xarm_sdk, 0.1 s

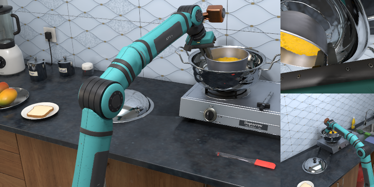R 880 -145 238, 42 -20 -88, 1 98 -21, 5. Camera -748 -767 864, 78 47 -41, 49 -87 -6
arm.set_servo_cartesian([879.9, -144.8, 237.8, -166.5, 24.5, -174.8])
arm.set_gripper_position(41)

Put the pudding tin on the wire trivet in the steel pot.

arm.set_servo_cartesian([879.2, -144.7, 230.2, -165.4, 24.5, -174.4])
arm.set_gripper_position(0)
